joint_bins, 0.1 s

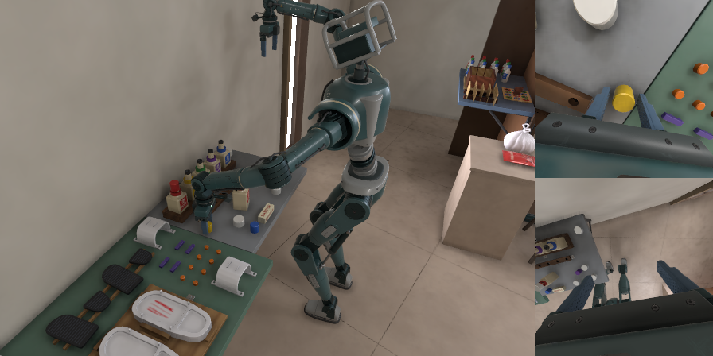R joints 141 27 -128 64 -46 102 -153, 505 -237 463, 0 0 -100, 0 -100 0, 110. L joints 72 77 -97 82 -90 66 21, 407 522 21, -1 0 -100, -27 96 0, 48. Torso joints 409. Base. Camera -225 1368 985, 34 -74 -58, -91 -42 1

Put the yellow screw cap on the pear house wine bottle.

128 128 128 128 128 128 128 255 128 128 128 128 128 128 128 18 128 128 128 128
